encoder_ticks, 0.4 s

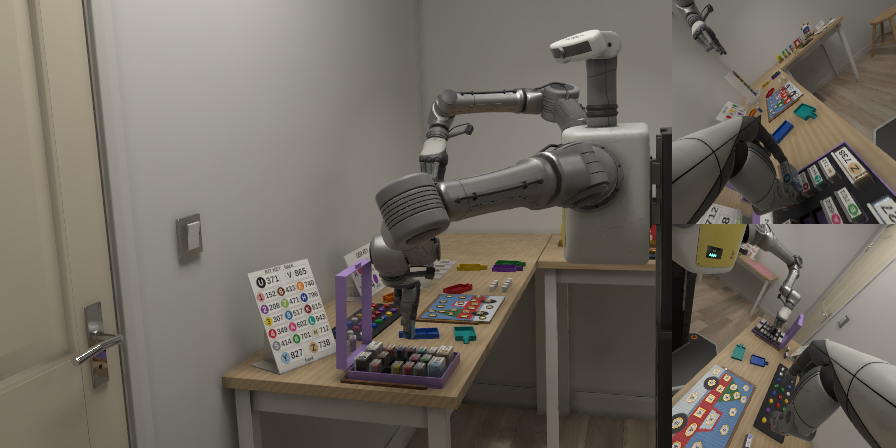R joints 90 96 -81 106 141 -72 -63, 523 -393 345, 1 1 -100, 7 100 1, 23, tips 14 24 134, 16 79 135, 6 46 80, -11 44 71. L joints 65 70 -90 134 70 -27 -7, 465 127 99, 5 -9 -99, -6 99 -10, 18, tips 15 -27 134, 17 -73 135, 7 -49 68, -11 -47 60. Torso joints 745. Base. Camera -30 1755 609, 37 -91 -16, -93 -37 -6
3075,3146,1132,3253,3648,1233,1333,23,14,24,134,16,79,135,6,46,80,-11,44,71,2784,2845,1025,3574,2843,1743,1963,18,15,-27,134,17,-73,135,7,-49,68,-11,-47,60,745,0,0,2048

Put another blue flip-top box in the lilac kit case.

3073,3143,1131,3251,3646,1233,1332,23,15,24,134,16,78,135,6,47,80,-11,44,71,2693,2920,1024,3584,2726,1822,1906,3,16,-39,132,18,-61,132,7,-48,67,-11,-47,60,745,0,0,2048
